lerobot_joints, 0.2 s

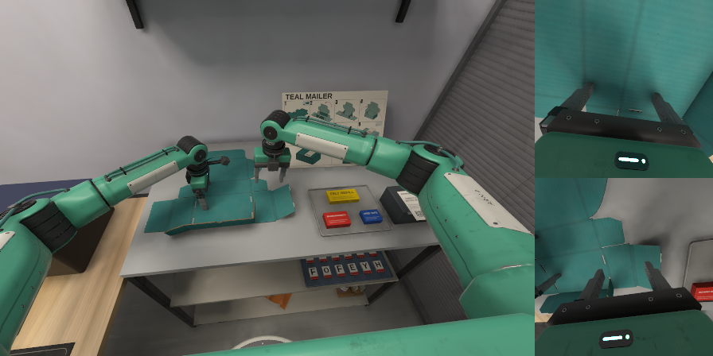R joints 75 24 -81 84 79 -87 59, 640 -65 97, 0 9 -100, 1 -100 -9, 75. L joints 66 29 -77 79 69 -87 -41, 661 167 15, 0 0 -100, -100 -2 0, 110. Torso joints 634. Base. Head -6 46. Camera 132 -9 626, 69 -7 -72, -10 -100 0
{"right_j1.pos": 75.0, "right_j2.pos": 23.6, "right_j3.pos": -80.9, "right_j4.pos": 84.1, "right_j5.pos": 78.5, "right_j6.pos": -86.9, "right_j7.pos": 58.6, "right_grip.pos": 68, "left_j1.pos": 65.8, "left_j2.pos": 29.3, "left_j3.pos": -76.8, "left_j4.pos": 79.0, "left_j5.pos": 69.2, "left_j6.pos": -86.8, "left_j7.pos": -40.9, "left_grip.pos": 100, "t1.pos": 633.8, "forward.pos": 0.0, "left.pos": 0.0, "turn_left.pos": 0.0, "pan.pos": -5.7, "tilt.pos": 45.8}

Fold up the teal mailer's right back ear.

{"right_j1.pos": 75.5, "right_j2.pos": 19.4, "right_j3.pos": -80.4, "right_j4.pos": 74.4, "right_j5.pos": 78.6, "right_j6.pos": -86.2, "right_j7.pos": 53.0, "right_grip.pos": 68, "left_j1.pos": 64.7, "left_j2.pos": 29.0, "left_j3.pos": -77.5, "left_j4.pos": 78.3, "left_j5.pos": 68.5, "left_j6.pos": -85.3, "left_j7.pos": -41.7, "left_grip.pos": 100, "t1.pos": 632.7, "forward.pos": 0.0, "left.pos": -0.1, "turn_left.pos": 0.0, "pan.pos": -5.6, "tilt.pos": 45.8}
